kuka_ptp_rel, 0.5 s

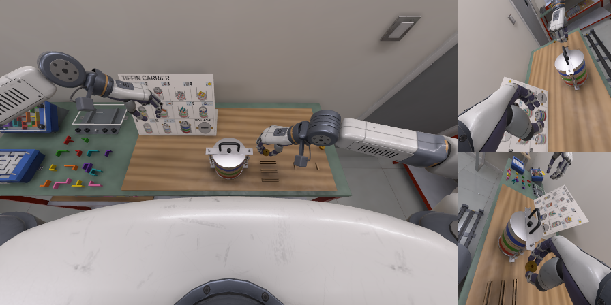R joints 57 65 -82 132 61 -47 7, 380 -142 203, 0 0 -100, 47 88 0, 17, tips 16 29 124, 24 62 125, 6 60 125, -10 43 56, -22 42 51. L joints 69 76 -71 114 103 -57 -30, 467 271 305, -1 -1 -100, -47 88 -1, 28, tips 15 -25 124, 24 -68 125, 6 -69 125, -10 -40 66, -22 -40 59. Torso joints 878. Base. Head 0 63. Camera 113 0 719, 45 0 -89, 0 -100 0

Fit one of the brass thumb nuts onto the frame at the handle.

R: PTP_REL {A1 -1.67, A2 -12.56, A3 2.88, A4 1.01, A5 -15.51, A6 -14.45, A7 25.53}
R: GRIP(2.7)
L: PTP_REL {A1 0.04, A2 -0.01, A3 0.00, A4 0.14, A5 -0.11, A6 -0.01, A7 0.18}
L: GRIP(28.7)
